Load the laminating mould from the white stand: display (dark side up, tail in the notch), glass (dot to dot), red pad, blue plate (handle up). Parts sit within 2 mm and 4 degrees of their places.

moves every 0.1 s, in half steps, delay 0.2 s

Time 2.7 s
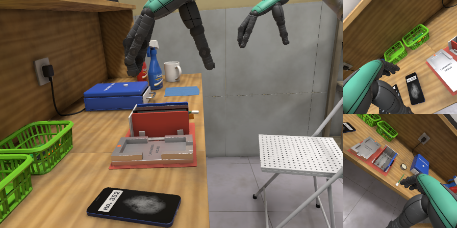C518 R564518447500600500400500509096t515488623i521606624m504606625r487607622l472604602e662430464 L500515359500600500600500492096t515512623i521394624m504394625r487393622l472396602e568515302

hold
B502500506
B508502520
B515504538
B521505553
B524506561
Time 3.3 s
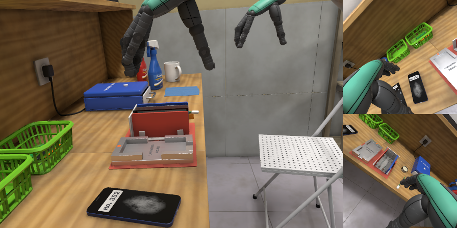C518 R560517444499600499400499505096t515488623i521606624m504606625r487607622l472604602e658430464 L499514353499600500600501496096t515512623i521394624m504394625r487393622l472396602e568515300

B524506561
B520505554
B515503541
B508502522
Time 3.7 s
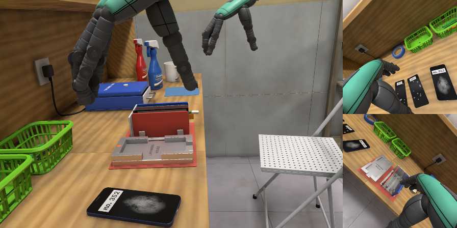C518 R537518427500600499401500490096t515488623i521606624m504606625r487607622l472604602e630430462 L491515328500600500599500512096t515512623i521394624m504394625r487393622l472396602e569515285

L505496504
hold
R504498502
hold
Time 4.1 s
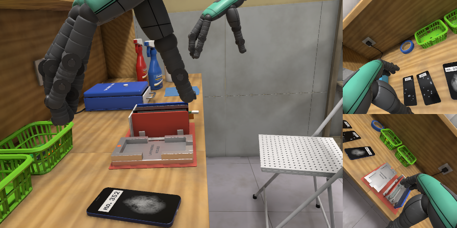C518 R528518418500600500402500482096t515488623i521606624m504606625r487607622l472604602e617430460 L490515315500600500598500519096t515512623i521394624m504394625r487393622l472396602e571515278

hold
hold
Rr500498500
Ri501500500m501500500r500475500l501490505
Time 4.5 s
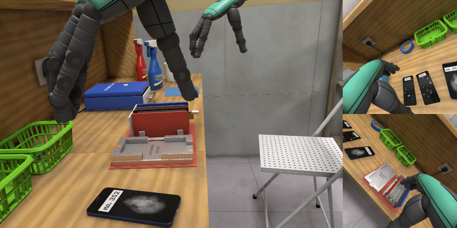C518 R528518418500600499402500482096t515488623i521606624m504606625r487607622l472604602e618430460 L490515316500600500598500519096t515512623i521394624m504394625r487393622l472396602e571515279

Ri502500500m502500500r501445484l504460505
Ri502500500r502441459l507438483
Rr502463446l506449456
Rr501488463l503476456
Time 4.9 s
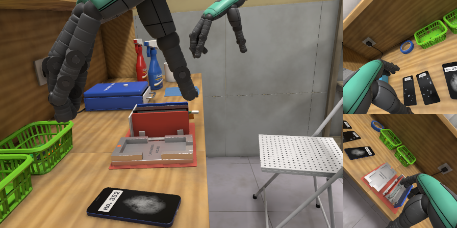C518 R528518418500600499402500482096t515488623i522605624m505606625r488577620l473589609e618430460 L490515316500600500598500519096t515512623i521394624m504394625r487393622l472396602e571515279

Rr501499485l500498474
Rr501500496l500500494
R498500501500498500500t500503501i500494501m500497500l500501497
R491500504500494500500t500509501i500488501m500491500r500500499e495514513
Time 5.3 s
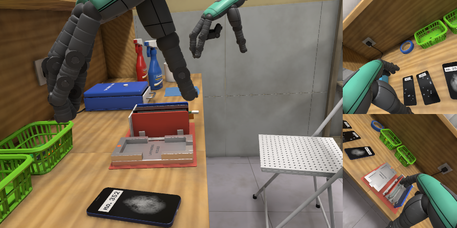C518 R528518418500600499402500482096t515488623i523606624m506606625r490540568l478538563e618430460 L490515316500600500598500519096t515512623i521394624m504394625r487393622l472396602e571515279

R481502508498486501500t500511501i501486501m500488500e490530524
R469506511498476501500t500511500i501488500m500488500
R460508515498470501500t500512500i500489500m500488500
R455510518498466501500t500512500i500489500m500488500
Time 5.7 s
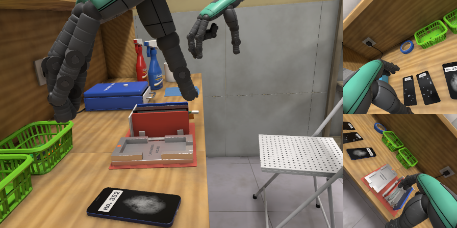C518 R526518419500600499403499475081t515498624i524592626m506596625r490540566l478539560e617433462 L490515315500600500598500519096t515512623i521394624m504394625r487393622l472396602e571515279

R451510521498462504500t500514500i500489500m501488500
R451514521498462504500t500512500i500488500m501488500
R452514518499462503500t500511500i500488500m500488500
R452516518499460503500t500509500i500487500m500488500
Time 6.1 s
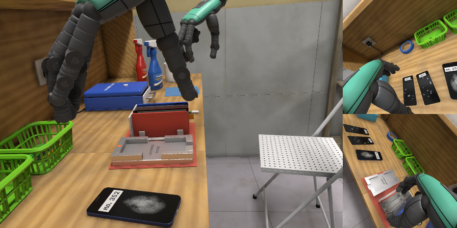C518 R517520422499600497411498454056t515511624i524580626m506583625r490540566l478539560e610447471 L490515316500600500598500519096t515512623i521394624m504394625r487393622l472396602e571515279

R452518518499460503500t500509500i500487500m500488500
R453522520499462503500t500510500i500494500m500488500
R455524518499462503500t500510500i500494500m500494500
R456526517498462504500t500510500m500494500
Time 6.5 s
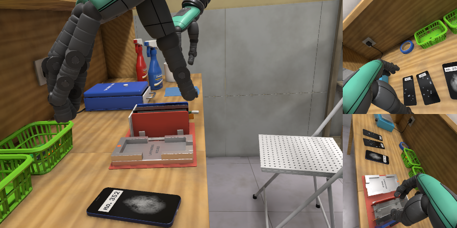C518 R507524426499600496428496431028t515523624i524564626m507568626r490540566l478539560e600465476 L490515316500600500598500519096t515512623i521394624m504394625r487393622l472396602e571515279

R458530516498462504500t500505499i499494499m500496499r500500499l501500499
R461534517499462503500t502517494i498490496m499489496r500500497l501500497
R464538515498462501500t500502499i500499499m500499499r499500500l501500500
R469542511498462501500t499498501i501504501m500502501r500500501l500500501
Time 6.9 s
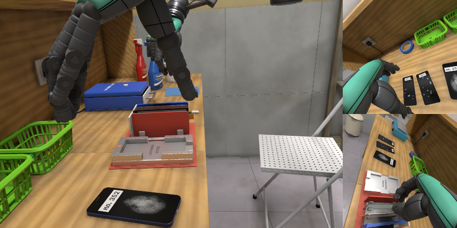C518 R496531430498600494453494412007t515535624i523556625m506558625r490540566l479539560e588483474 L490515316500600500598500519096t515512623i521394624m504394625r487393622l472396602e571515279

R475546510499464503500l500500501
R481546508499464503500
R487544506499466503500
R494536502501474502500
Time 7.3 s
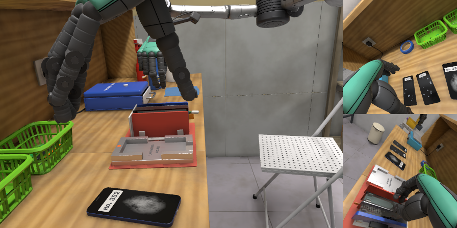C518 R490540432499600492479492403006t515536624i524558625m506558625r490540566l479539560e576497466 L490515316500600500598500519096t515512623i521394624m504394625r487393622l472396602e571515279

R498526501501482502500
R500512500
R500502500500498500500
hold
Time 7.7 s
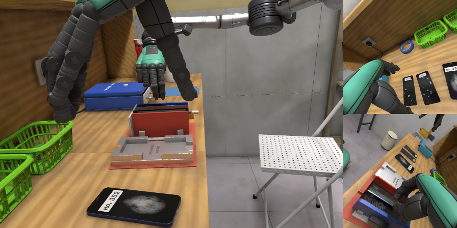C518 R488547433499600491496491400007t515536624i524558625m506558625r490540566l479539560e569501459 L490515316500600500598500519096t515512623i521394624m504394625r487393622l472396602e571515279

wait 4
R503498501
hold
hold
R500502500
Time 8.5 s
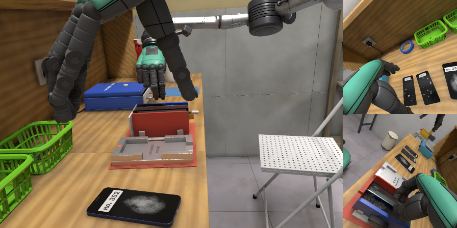C518 R489547433500600491496491400007t515536624i524558625m506558625r490540566l479539560e568501459 L490515316500600500598500519096t515512623i521394624m504394625r487393622l472396602e571515279

R502518499
R503534498
R504538499
R503532501499500503500
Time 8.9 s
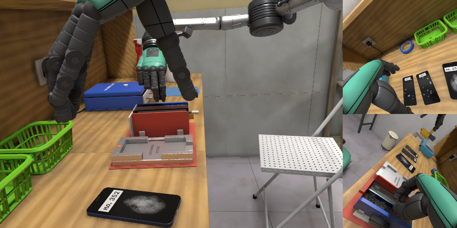C518 R489548433500600491496491400007t515536624i524558625m506558625r490540566l479539560e569502459 L490515316500600500598500519096t515512623i521394624m504394625r487393622l472396602e571515279

R502518499
hold
hold
hold
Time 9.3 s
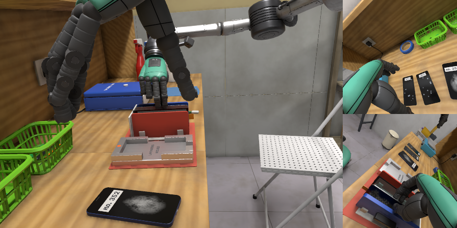C518 R489555433499600491496491400007t515536624i524558625m506558625r490540566l479539560e569504459 L490515316500600500598500519096t515512623i521394624m504394625r487393622l472396602e571515279

R500500500t500504500i500495500m500495500
hold
R500500500t500504500i500494500m500495500
Rt501500500i499499500m500499500
Rt501506498i499497498m500498498r500500499l500500499
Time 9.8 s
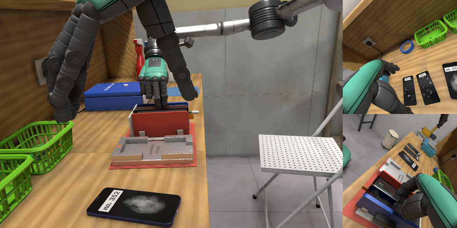C518 R489555433499600491496491400001t515538624i524554626m506554626r490540566l479539560e569504458 L490515316500600500598500519096t515512623i521394624m504394625r487393622l472396602e571515279

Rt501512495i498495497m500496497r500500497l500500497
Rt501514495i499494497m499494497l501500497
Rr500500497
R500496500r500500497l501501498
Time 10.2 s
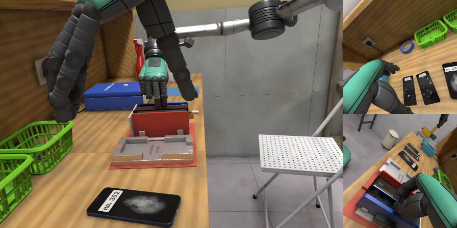C518 R489555433499600491496491400000t515540624i524554625m507553625r490540564l479539558e569504458 L490515316500600500598500519096t515512623i521394624m504394625r487393622l472396602e571515279

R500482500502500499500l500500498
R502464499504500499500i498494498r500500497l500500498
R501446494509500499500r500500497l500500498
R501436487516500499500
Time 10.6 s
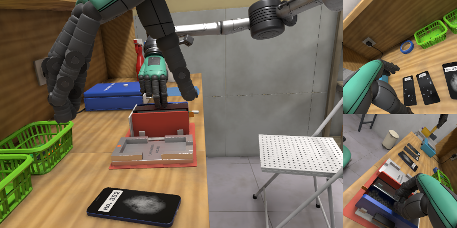C518 R489554433499600491496491400000t515540624i524553625m506553625r490540561l479540555e569504459 L490515316500600500598500519096t515512623i521394624m504394625r487393622l472396602e571515279

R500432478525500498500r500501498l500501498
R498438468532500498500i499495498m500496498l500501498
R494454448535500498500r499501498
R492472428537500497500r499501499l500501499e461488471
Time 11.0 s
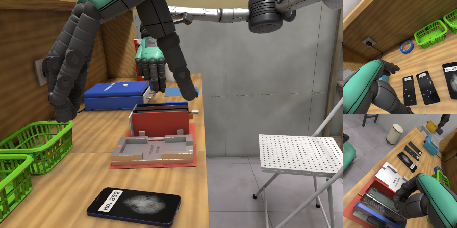C518 R489540430500600506496506400000t515544622i523552625m505551624r490540558l479540553e569499460 L490515316500600500598500519096t515512623i521394624m504394625r487393622l472396602e571515279

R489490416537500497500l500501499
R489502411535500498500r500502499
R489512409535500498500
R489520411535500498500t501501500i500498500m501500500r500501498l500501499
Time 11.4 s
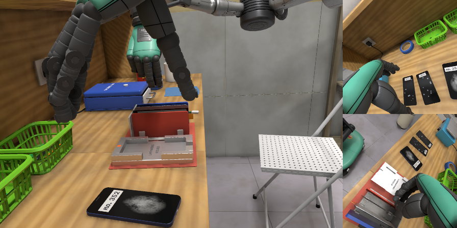C518 R487535416502595532496532405000t515544622i523552625m506551624r490541557l478542551e561497454 L490515316500600500598500519096t515512623i521394624m504394625r487393622l472396602e571515279

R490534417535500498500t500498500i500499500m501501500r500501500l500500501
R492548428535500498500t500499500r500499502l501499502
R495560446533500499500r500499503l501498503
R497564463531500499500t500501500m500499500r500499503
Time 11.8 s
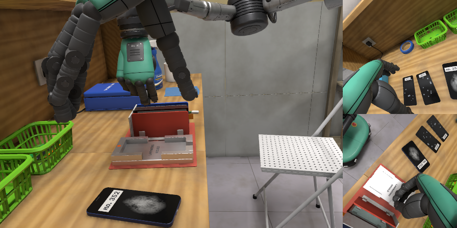C518 R485540399504583556497556417000t515542623i524552625m507552624r490543556l478542551e550498439 L490515316500600500598500519096t515512623i521394624m504394625r487393622l472396602e571515279

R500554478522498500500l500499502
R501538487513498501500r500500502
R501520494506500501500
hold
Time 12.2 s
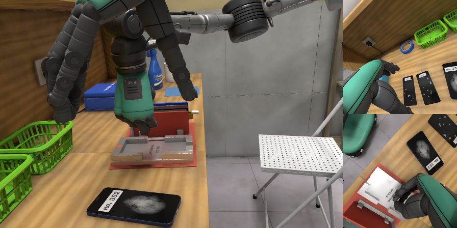C518 R484552392504570571498571430000t515542623i524551625m507552624r490542559l478540554e546501426 L490515315500600500598500519096t515512623i521394624m504394625r487393622l472396602e571515279

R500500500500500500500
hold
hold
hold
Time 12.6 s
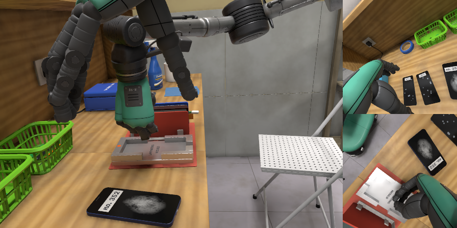C518 R485553392504569572497572431000t515542623i524552625m507552624r490542560l478540554e545502424 L490515316500600500598500519096t515512623i521394624m504394625r487393622l472396602e571515279

R501488504493500500500
R501478509486500500500t500499500i500501500m500501500r500499501l501500501
R502470525478500500500t500497501i500504501m500504501r500500502l500500503
R505468540472500502500t500495501i500506500m500506501r500500502l500500503
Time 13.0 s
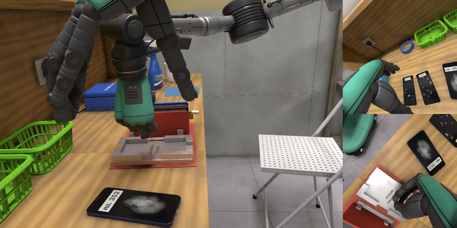C518 R484552392504572570498570428000t515542623i524552625m507552624r490542560l478540555e545502425 L490515315500600500598500519096t515512623i521394624m504394625r487393622l472396602e571515279

R507474558466500503500t500495501i500505500r500500502l500500503e536494579
R509484567463500503500r500500502e541494579
R508494569462500501500r500500502
R508500569462500501500r500500502l501500501
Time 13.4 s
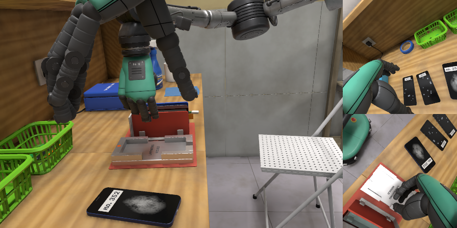C518 R485547401502585553497553415006t515537624i524557625m507557625r490541563l478540558e550501437 L490515316500600500598500519096t515512623i521394624m504394625r487393622l472396602e571515279

R508502569463500503500
R508502569465500502500r500499501l500499501
R508504569465500502500r500499501
R508506569462500501500
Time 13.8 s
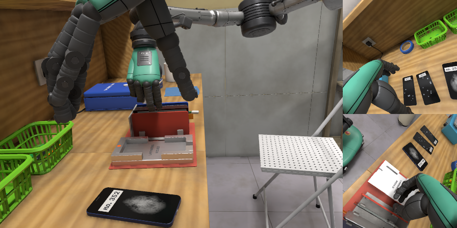C518 R487547414501596528496528404007t515536624i524558625m507558626r490541565l479540559e560501451 L490515316500600500598500519096t515512623i521394624m504394625r487393622l472396602e571515279

R507506565465500502500
R507506560469500501500
R505504547477500501500
R505502533482500502500
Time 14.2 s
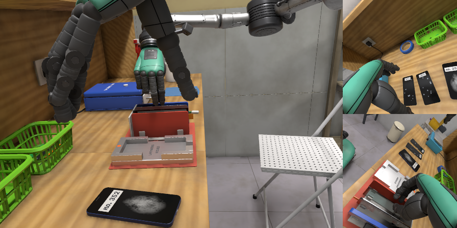C518 R488548426499600505496505400007t515536624i524558625m507558626r490540566l478539560e568501458 L490515316500600500598500519096t515512623i521394624m504394625r487393622l472396602e571515279

R503502515491500501500
hold
hold
hold
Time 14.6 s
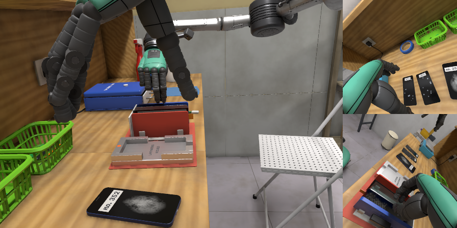C518 R489549433498600491496491400007t515536624i524558625m507558626r490540566l478539560e570502460 L490515316500600500598500519096t515512623i521394624m504394625r487393622l472396602e571515279

R500498500
R500500500
R500512500499500498500
R500524500
R498528501
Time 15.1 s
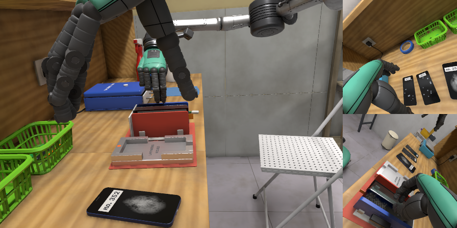C518 R489549433498600491497491400007t515536624i524558625m507558626r490540566l478539560e569502459 L490515316500600500598500519096t515512623i521394624m504394625r487393622l472396602e571515279

R500524500
hold
R500504500
hold
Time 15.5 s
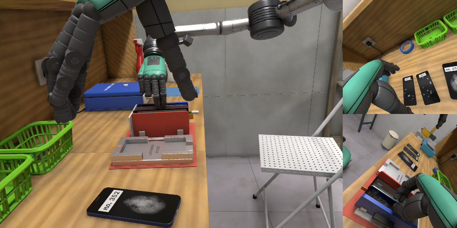C518 R489554433499600491496491400007t515536624i524558625m507558626r490540566l478539560e569504458 L490515316500600500598500519096t515512623i521394624m504394625r487393622l472396602e571515279

hold
Rt500503500i500498500m500497500
R500500500t500505500i500496500m500494500
Ri500495500
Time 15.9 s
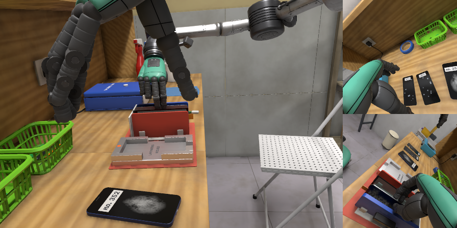C518 R489555433499600491496491400007t515536624i524558625m507558626r490540566l478539560e568504458 L490515316500600500598500519096t515512623i521394624m504394625r487393622l472396602e571515279

Rt500505500i500495500m500495500
Rt500503499i500499500m499498499
Rt501508497i499498499m499496498r500500499l501501499
Rt501514495i498496498m499493496r500500497l501500497
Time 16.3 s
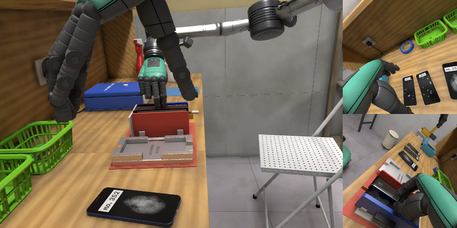C518 R489555433499600491496491400000t515538625i524554626m507553627r490540566l478539560e568504458 L490515316500600500598500519096t515512623i521394624m504394625r487393622l472396602e571515279

Rt501515494i498494497m499492496l501500497
Rt501515494i499493497r500500497l501500497
Rm500491496r500500497l501501497
Rt502514495r500500497
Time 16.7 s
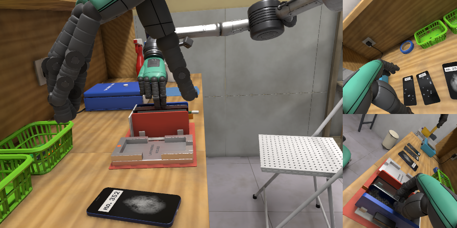C518 R489555433499600491496491400000t515540624i523554625m506553626r490540563l479539557e568504458 L490515316500600500598500519096t515512623i521394624m504394625r487393622l472396602e571515279

Rr500500497l500500498
R502484499502500499500r500500497l500500498
R502466499
R501446494509500499500e502474513
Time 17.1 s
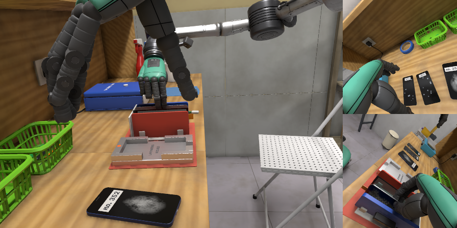C518 R489555433499600491496491400000t516540624i524553625m508553626r490540560l479540554e568504458 L490515316500600500598500519096t515512623i521394624m504394625r487393622l472396602e571515279

R501436487516500499500i498494498r499501498l500501498
R498432479526500499500
R499436469532500498500
R495450450535500498500r500502499l500501499
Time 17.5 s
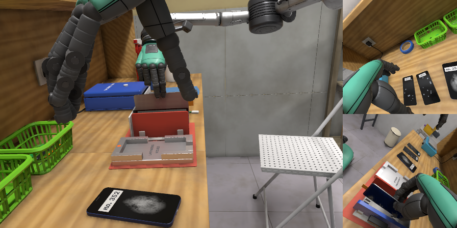C518 R489544431500600500496500400000t516540624i524554625m508552626r490541557l479540552e569500460 L490515316500600500598500519096t515512623i521394624m504394625r487393622l472396602e571515279

R492468431535500498500
R490488417535500498500
R490502410535500498500
R491512407535500498500
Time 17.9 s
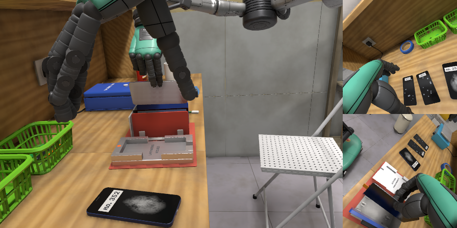C518 R488535423501598522497522403000t516540624i523554625m508552626r490542556l478541551e563497457 L490515316500600500598500519096t515512623i521394624m504394625r487393622l472396602e571515279

R490518410537500497500
R490532417537500497500
R493546425535500498500
R495560443533500499500
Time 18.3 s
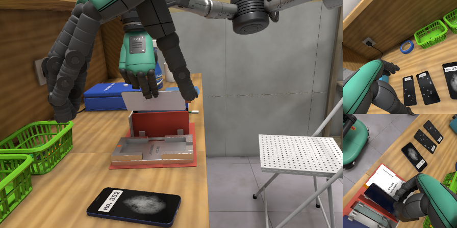C518 R486537405503588547497547412000t516540624i523554625m508552626r490543556l478542551e553498443 L490515316500600500598500519096t515512623i521394624m504394625r487393622l472396602e571515279

R498564461529500500500
R500556478522500500500
R501540490514500500500
R499522496507498500500
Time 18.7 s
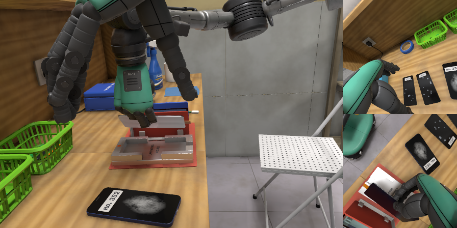C518 R485550392504573568498569427000t516540624i523554625m508552626r490543556l478542551e546501428 L490515315500600500598500519096t515512623i521394624m504394625r487393622l472396602e571515279

hold
R502500499
hold
hold
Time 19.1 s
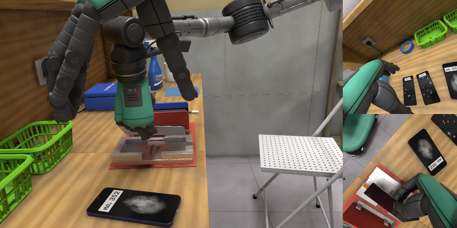C518 R484554392504569572498572431000t516540624i523554625m508552626r490543556l478542551e545502424 L490515316500600500598500519096t515512623i521394624m504394625r487393622l472396602e571515279

R503504501499494503500
R504512499499488503500e504500514
R504516499499490503500e504500509
R502516499
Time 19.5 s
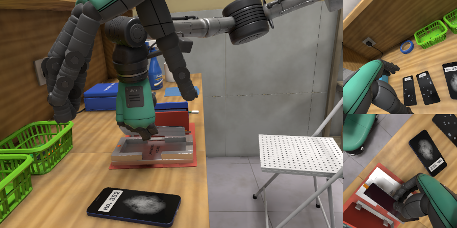C518 R485554392501570572499572430000t516540624i523554625m508552626r490543556l478542551e546503425 L490515316500600500598500519096t515512623i521394624m504394625r487393622l472396602e571515279

R502510499
R504506499
R500504500499500496500
R496508501499500491500t500515495i499494498
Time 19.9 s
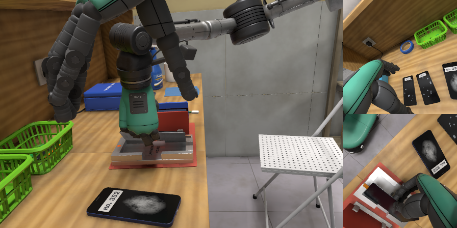C518 R485557392498570572501572430000t516540624i523554625m508552626r490543556l478542551e546503426 L490515316500600500598500519096t515512623i521394624m504394625r487393622l472396602e571515279

R497508502500500493500
R499508506
R501506504
R501504502
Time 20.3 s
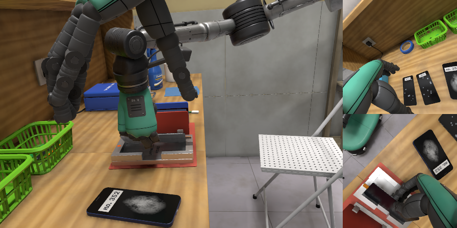C518 R485559392501570571504571430000t516540624i524554626m508552626r490543556l478542551e546503424 L490515316500600500598500519096t515512623i521394624m504394625r487393622l472396602e571515279

hold
hold
hold
R500502500504506502500t500508497i499497498m499495497
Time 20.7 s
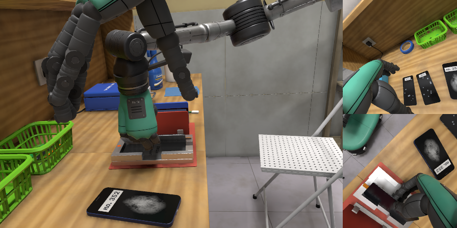C518 R485560392501570572504572430000t516540625i524554626m508552626r490543556l478542551e546503424 L490515315500600500598500519096t515512623i521394624m504394625r487393622l472396602e571515279

R501502497506512506500t500501500i500499500m500499500
R501502497506510506500t500499500i500501500m500501500
R501500497t500499500i500502500m500502500
R501500497498500501500t500498500i500503500
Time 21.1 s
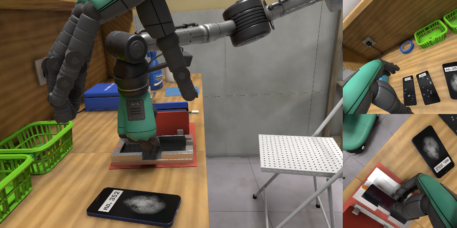C518 R485560392503568573499574432000t515539625i524554626m508553626r490543556l478542551e546504423 L490515315500600500598500519096t515512623i521394624m504394625r487393622l472396602e571515279

R501500494496500501500t500498500i500503500m500502500
R500506493496500501500t500495500i500505500m500507499r500498502l500499501
R499510491496500501500i500503500m499506499r500498506l500498505
R499514491493500500500i500502500r500500505l500499504
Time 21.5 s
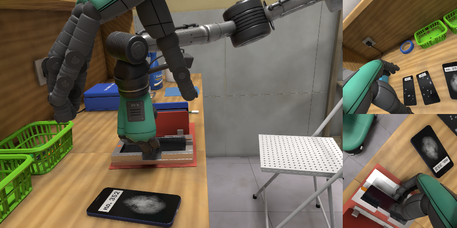C518 R485560391504568573498573432005t515537625i524557625m508555626r490543556l478542551e546504423 L490515316500600500598500519096t515512623i521394624m504394625r487393622l472396602e571515279

R500514493493500500500m499500500r500500503l501499506
R501514494493500500500r500500502
R501514494493500500500r500500502l501499504
R501512497494500502500r500500502l500500502
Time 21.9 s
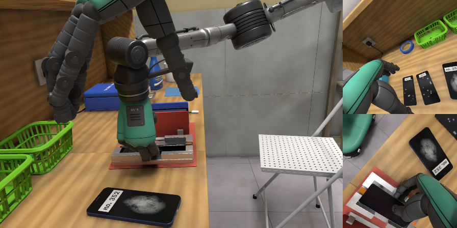C518 R484564389504572570498570428013t515533625i524560625m507561625r490541561l478540557e546505423 L490515316500600500598500519096t515512623i521394624m504394625r487393622l472396602e571515279

R501508497494500502500r500500502
R499502498493500500500r500500502
R500500500493500500500
R502498499491500501500r500499501
